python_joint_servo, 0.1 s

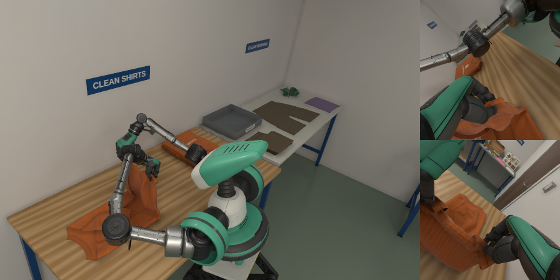R joints 98 11 -39 50 79 -97 -43, 635 -50 1063, 0 2 -100, 19 98 2, 0, tips 16 37 124, 23 52 126, 3 52 126, -12 47 122, -28 49 109. L joints 105 32 -67 95 117 -83 -32, 446 -9 1063, -1 -1 -100, 18 98 -1, 1, tips 15 -36 125, 23 -52 126, 3 -53 126, -13 -48 121, -28 -49 109. Torso joints 181. Base. Camera -218 901 1964, 34 -79 -51, -88 -46 11
right.servo_j([1.702, 0.189, -0.676, 0.873, 1.387, -1.697, -0.759])
right.gripper.move(0.000)
right.move_thumb(0.016, 0.037, 0.124)
right.move_index(0.023, 0.052, 0.126)
right.move_middle(0.003, 0.052, 0.126)
right.move_ring(-0.012, 0.047, 0.122)
right.move_little(-0.028, 0.049, 0.109)
left.servo_j([1.835, 0.557, -1.171, 1.665, 2.038, -1.442, -0.558])
left.gripper.move(0.001)
left.move_thumb(0.015, -0.036, 0.125)
left.move_index(0.023, -0.052, 0.126)
left.move_middle(0.003, -0.053, 0.126)
left.move_ring(-0.013, -0.048, 0.121)
left.move_little(-0.028, -0.049, 0.109)
torso.move(0.181)
base.move(0.000, 0.000, 0.000)

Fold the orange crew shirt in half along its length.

right.servo_j([1.688, 0.217, -0.667, 0.907, 1.389, -1.706, -0.749])
right.move_thumb(0.019, 0.068, 0.110)
right.move_index(0.019, 0.033, 0.118)
right.move_middle(0.005, 0.042, 0.121)
right.move_ring(-0.012, 0.048, 0.122)
left.servo_j([1.838, 0.533, -1.172, 1.656, 2.034, -1.439, -0.553])
left.gripper.move(0.000)
left.move_thumb(0.019, -0.069, 0.110)
left.move_index(0.019, -0.033, 0.117)
left.move_middle(0.004, -0.043, 0.120)
base.move(0.001, 0.003, 0.006)
